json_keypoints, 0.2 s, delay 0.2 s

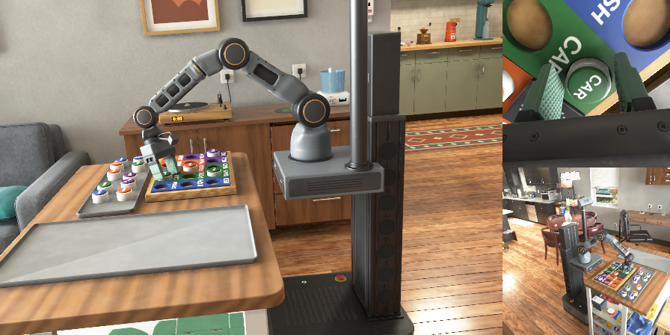R 546 91 850, -24 18 -95, 60 80 0, 55. Base. Camera 337 1562 1291, -4 -96 -29, -100 6 -7
{"arm": {"points": [574.8, 69.0, 964.2, 523.3, 61.1, 849.8, 568.2, 121.3, 850.1]}, "base": [0.0, 0.0, 0.000]}

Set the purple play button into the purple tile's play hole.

{"arm": {"points": [579.5, 68.5, 985.6, 527.6, 62.4, 871.3, 574.6, 121.0, 871.5]}}
